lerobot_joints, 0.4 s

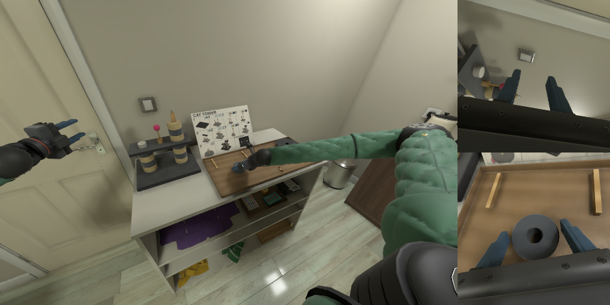R joints 92 70 -116 118 -145 32 59, 767 -357 899, 70 26 -67, 35 -94 0, 86. L joints 61 67 -57 119 15 -25 -24, 840 295 1220, 90 -43 0, 0 0 100, 44. Torso joints 693. Base. Head -22 34. Camera 143 -34 1470, 76 -31 -57, -38 -93 0
{"right_j1.pos": 91.5, "right_j2.pos": 70.0, "right_j3.pos": -115.5, "right_j4.pos": 117.6, "right_j5.pos": -145.0, "right_j6.pos": 31.8, "right_j7.pos": 59.5, "right_grip.pos": 78, "left_j1.pos": 60.5, "left_j2.pos": 67.1, "left_j3.pos": -57.0, "left_j4.pos": 119.3, "left_j5.pos": 15.0, "left_j6.pos": -24.7, "left_j7.pos": -24.4, "left_grip.pos": 40, "t1.pos": 692.9, "forward.pos": 0.0, "left.pos": 0.0, "turn_left.pos": 0.0, "pan.pos": -22.2, "tilt.pos": 34.1}

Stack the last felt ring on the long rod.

{"right_j1.pos": 91.5, "right_j2.pos": 69.4, "right_j3.pos": -116.7, "right_j4.pos": 117.1, "right_j5.pos": -147.2, "right_j6.pos": 31.1, "right_j7.pos": 61.5, "right_grip.pos": 78, "left_j1.pos": 60.9, "left_j2.pos": 67.2, "left_j3.pos": -57.1, "left_j4.pos": 119.4, "left_j5.pos": 15.4, "left_j6.pos": -24.8, "left_j7.pos": -24.6, "left_grip.pos": 40, "t1.pos": 690.3, "forward.pos": 0.0, "left.pos": 0.0, "turn_left.pos": 0.0, "pan.pos": -22.1, "tilt.pos": 34.1}
